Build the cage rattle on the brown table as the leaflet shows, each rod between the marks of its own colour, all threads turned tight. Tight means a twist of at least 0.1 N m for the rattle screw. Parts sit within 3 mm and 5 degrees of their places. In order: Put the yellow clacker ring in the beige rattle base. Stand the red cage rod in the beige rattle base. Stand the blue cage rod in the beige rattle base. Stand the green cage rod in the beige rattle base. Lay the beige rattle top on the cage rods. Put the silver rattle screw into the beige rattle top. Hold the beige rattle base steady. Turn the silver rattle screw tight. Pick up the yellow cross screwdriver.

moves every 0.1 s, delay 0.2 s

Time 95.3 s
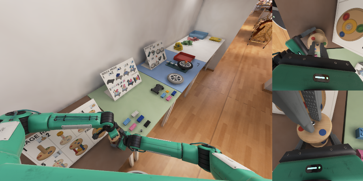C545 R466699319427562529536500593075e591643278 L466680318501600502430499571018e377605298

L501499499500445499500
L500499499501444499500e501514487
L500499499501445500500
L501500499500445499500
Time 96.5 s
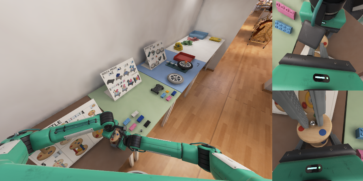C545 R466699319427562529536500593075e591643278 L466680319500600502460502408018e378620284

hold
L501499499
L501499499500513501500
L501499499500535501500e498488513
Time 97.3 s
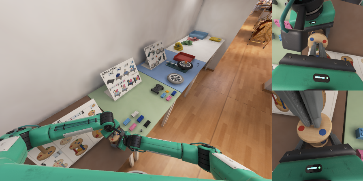C545 R466699319426561529536500593075e591643277 L466680319500600502413501450010e377615290

L501499498500555501500
L501499498500555501500e500484514
L500499498500556502500
L500499499500555502500
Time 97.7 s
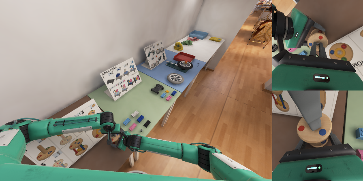C545 R466699319426561529536500593075e591643277 L466680319501600502405500531010e376607296

L500499499500555502500e502483515
L501499499500556501500
L501499499500556501500
L501499499501555501500
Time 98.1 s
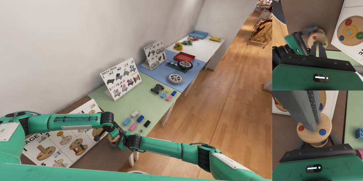C545 R465699319426561529536500593075e591643277 L466680319501600502450499587010e377600302

L500499499501556501500e504482514
L500499499501555502500
L501499500501555502500
L501499499500555501500
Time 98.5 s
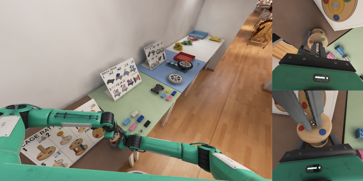C545 R466699319426561529537500593075e591643278 L466680318501600502531498595010e379594307

L501498499500555501500e507482514
L501498499501555501500
L502498500501556501500
L502498500500555501500
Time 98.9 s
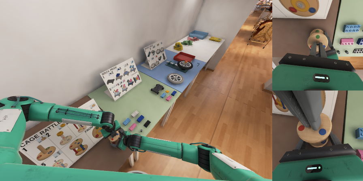C545 R466699319426561529537501593075e591643277 L466680318500600502595499532010e381586312

L502499500500555500500e511480514
L502499500501555500500
L503499499501556500500
L503499499501556501500
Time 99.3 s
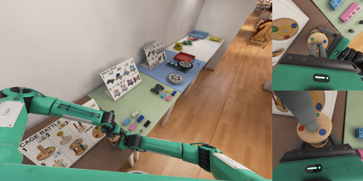C545 R466699319426561529537501593075e591643277 L466680318500600501592500461010e385578318

L503499499501556500500
L503499499500555500500
L503499499500542500500e517482512
L503499499500521500500
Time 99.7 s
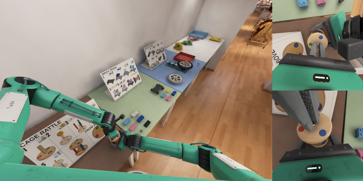C545 R466699319426561529537500593075e591643277 L465680318500600502532502405010e391570323

hold
hold
L502500499501500499510
L503500499500500499508
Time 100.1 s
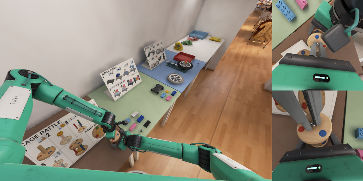C545 R466699319426561529537500593075e591643277 L465680319499600502504502400010e393567325

hold
L501499499500499500500
L500499498501495500500
L500499498500477500500
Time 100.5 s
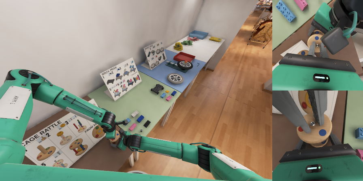C545 R466699319427562529536500593075e591643277 L466680319500600501504501400018e393567325

L500499499500456499500
L500499500500447499500
L500500499500445499500
L500500499500445500500
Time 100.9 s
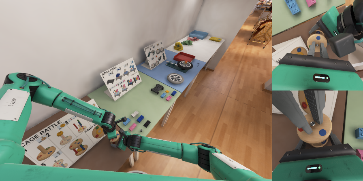C545 R466699319427562529536500593075e591643277 L466680318501600502547501412018e388574321

L500499499500444500500
L501499499500445499500
L500499499500444499500
L500499499500444499500
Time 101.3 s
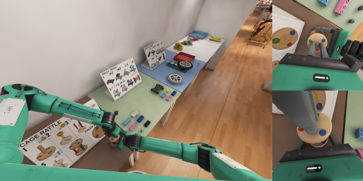C545 R466699319427562529536500593075e591643277 L466680318500600502597500475018e383583315

L500500499500445499500e494516489
L501500499500445500500
L501499500500446500500
L500499499500445499500
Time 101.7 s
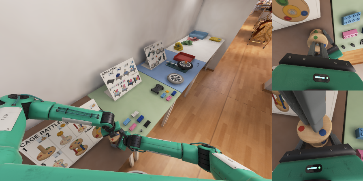C545 R466699319427562529536500593075e591643278 L466680318500600502578499563018e380590310

L500500499500444499500
L500500499500445499500e498514490
L500499499500445500500
L500499499500445500500
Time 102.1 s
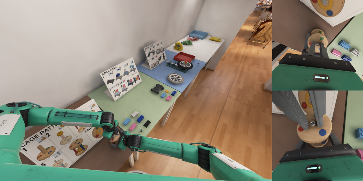C545 R466699319427562529536500593075e591643278 L466680318501600502505498600018e378597304

L500500499500444499500
L500499499500444499500
L501499499500445499500e500514489
L501499499500446499500
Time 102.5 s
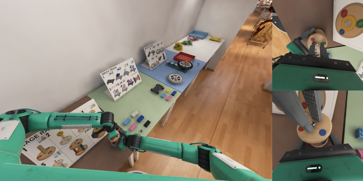C545 R466699319427562529536500593075e591643278 L466680318500600502429499571018e377604298

L501500500500445500500
L500500499500444500500
L500499499501445499500e501514488
L500499499501445499500
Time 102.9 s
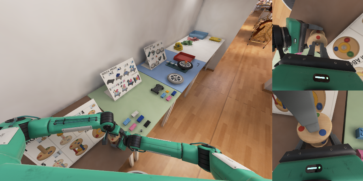C545 R466699319427562529536500593075e591643278 L466680319500600501400500507018e377611293

L501499499500445499500
L501500499500444499500
L501500499500449500500e504515488
L500499499500468500500
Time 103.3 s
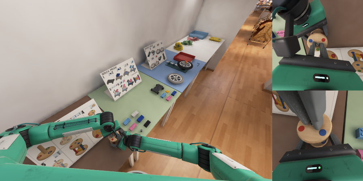C545 R466699319427562529536500593075e591643278 L466680319501600502428502431018e378618287

hold
hold
L501499499501500500482
hold
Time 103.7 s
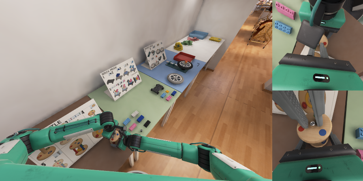C545 R466699319427561529536500593075e591643278 L466680319500600502460502408018e378620285

hold
hold
L501499499500504500500
L501499499500523501500
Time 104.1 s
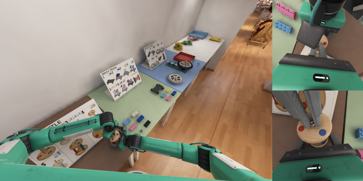C545 R466699319426561529536500593075e591643278 L466680319500600502460502408010e378620285

L501499499500544501500
L501499499500554501500e497482516
L501499499500555501500
L501499498500555501500
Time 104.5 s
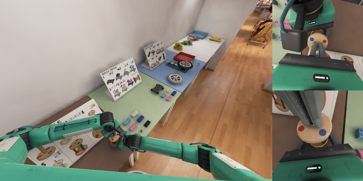C545 R466699319427561529536500593075e591643277 L466680319500600502418502442010e377615289

L501499498500555501500e499483516
L500499498500556502500
L500499498500555502500
L500499498500555502500
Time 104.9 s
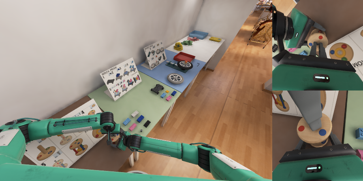C545 R465699319426561529536500593075e591643277 L466680319501600503403500522010e377608295

L500499498500556502500e502483515
L500499498500555502500
L500499499500555502500
L500499499500555502500
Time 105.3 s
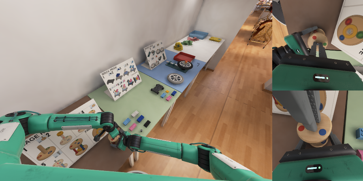C545 R465699319426561529536500593075e591643277 L466680318501600502451498587010e377601301

L500499499500555501500e504483514
L501498499500555501500
L501498499501555501500
L501499500501555501500
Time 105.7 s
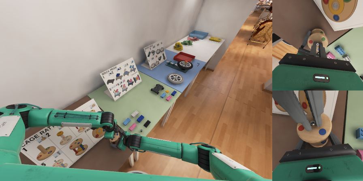C545 R465699319426561529536500593075e591643278 L466680318501600501531498595010e378595306

L501498499501556501500e507480515
L501498500501556501500
L502498500501555501500
L502498500501555501500
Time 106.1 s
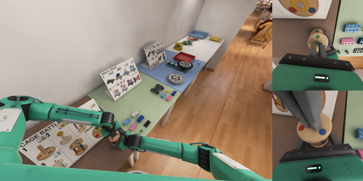C545 R466699319426561529537501593075e591643277 L466680318501600502591499541010e381587312

L502498500501556501500
L502498500501555501500e510480514
L503499500501556500500
L503499500501556500500
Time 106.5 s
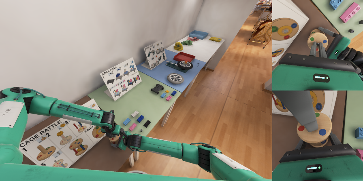C545 R466699319426561529537501593075e591643277 L466680318500600502587501451010e384580317

L503499499500555500500
L504499499500556501500e517479515
L504499499501552500500e518479514
L503499499501533500500
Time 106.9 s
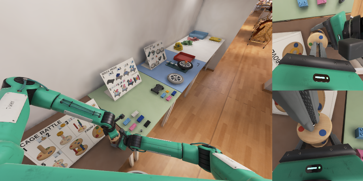C545 R466699319426561529537501593075e591643277 L466680319499600502523502403010e390571323

hold
L503500499500502499500
hold
hold
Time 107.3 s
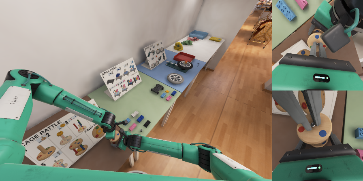C545 R466699319426561529537500593075e591643277 L465680319500600502504502400010e393567325

L503499498500499499510
L503499498500499499508
L501500499500496500500
L500500499500477500500
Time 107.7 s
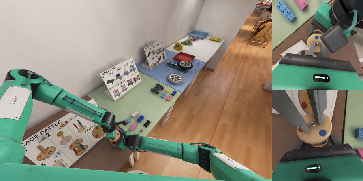C545 R466699319427562529536500593075e591643277 L466680318500600502504502400018e393567325

L500499499500456499500
L500499499500446499500
L500499499500444499500
L500499499500444499500
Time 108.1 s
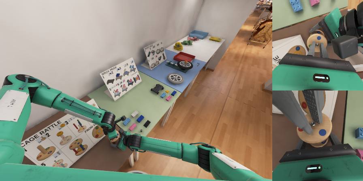C545 R466699319427562529536500593075e591643277 L466680318500600502564501423018e388574321

L500499499500445500500
L501500499500445500500
L501500500500445499500
L500499500500445499500
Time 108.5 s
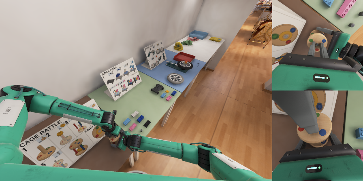C545 R466699319427562529536500593075e591643277 L466680318500600502599500485018e383583315

L499499499500444500500e494516489
L501499498500444500500
L501499499500445499500
L500500499500445499500
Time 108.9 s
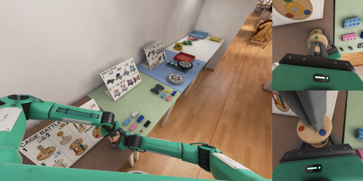C545 R466699319427562529536500593075e591643277 L466680318500600501571499571018e380590310

L500500499500445500500e497515490
L501500499500444500500
L501499500500444499500
L500499499500445499500
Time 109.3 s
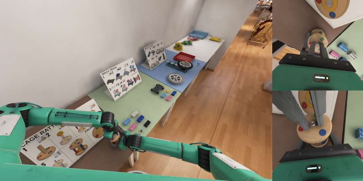C545 R466699319426562529536500593075e591643277 L466680318500600501495499600018e378597305

L500499499500445499500e498514489
L500500499500444500500
L500500499500445500500
L500499499500444499500
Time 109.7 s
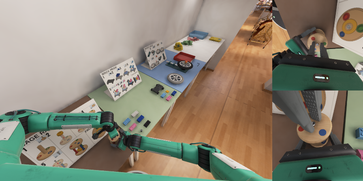C545 R466699319427562529536500593075e591643278 L466680319500600501423499564018e377603299

L500499499501445499500e500513488
L501499499500445500500
L501499499500445500500
L501500499500445499500
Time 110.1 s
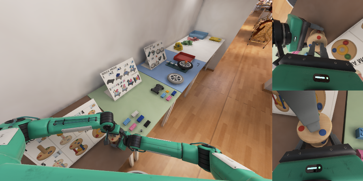C545 R466699319427561529536500593075e591643278 L466680319500600501401500486018e377610294

L501500499501444499500
L500499499501445499500e503515487
L501499498500449499500
L500499499500468500500
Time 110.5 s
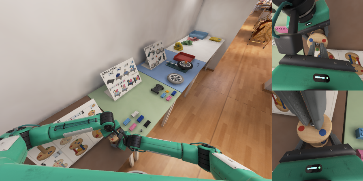C545 R466699319427561529536500593075e591643278 L466680319501600502443502418018e378618287

hold
hold
L501500499500500500482
hold
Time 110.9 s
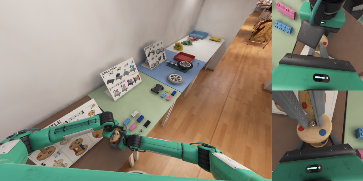C545 R466699319426561529536500593075e591643278 L466680319500600502460502408018e378620285

hold
hold
L501499499500504500500
L501499499500524500500
L501499499500544501500e497485514
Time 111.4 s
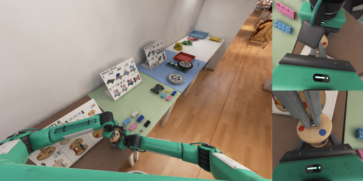C545 R466699319426561529536500593075e591643278 L466680319500600502458502409009e378620285

L501499499500554501500
L501499499500555501500
L501499498500555501500e498483515
L501499498500555501500
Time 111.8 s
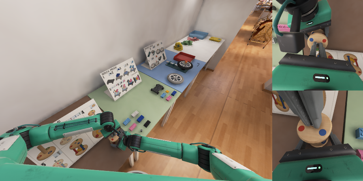C545 R466699319427561529536500593075e591643277 L466680319500600502408501461009e377614290

L501499498500555501500
L500499498500555501500e500484514
L500499498500556501500
L500499498500555502500
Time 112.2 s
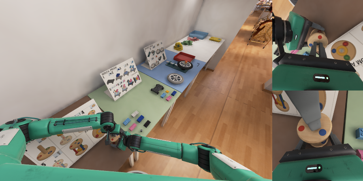C545 R466699319427561529536500593075e591643277 L466680319501600502405500532009e377607296

L500499498500555502500e503484515
L500499499500555502500
L500499499500555501500
L500499499501555501500e504483513
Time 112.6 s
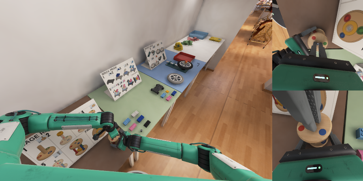C545 R465699319426561529536500593075e591643277 L466680318501600502470499595009e377600302

L500499499501555501500
L501499500501555501500
L501499500501555501500
L501499500501555501500e507481515
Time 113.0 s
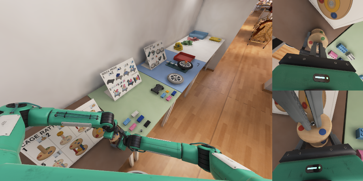C545 R465699319426561529536500593075e591643278 L466680318501600502541498591009e379593307

L501499500501556501500
L502499500501555501500
L502499500501555501500
L502499500501555501500
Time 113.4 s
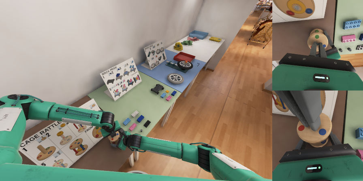C545 R466699319426561529537501593075e591643278 L466680318500600501598499521009e381585313

L503499500501556501500
L503499500501555500500e512480514
L503499500501555500500
L504499500501555500500
